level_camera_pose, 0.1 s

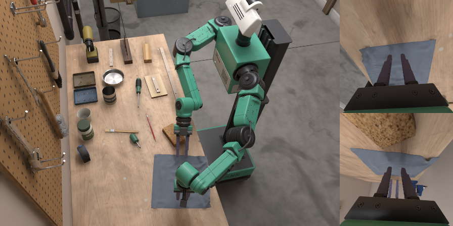R 96 1207 662, -1 72 -70, 100 0 -2, 27. L 93 1210 462, 0 100 0, -100 0 2, 25. Camera 2134, 3 80 60, 100 -3 0
R524802416499572430600500498027 L523802366500600500400500502025

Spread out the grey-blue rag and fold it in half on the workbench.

R524804415 L523805365
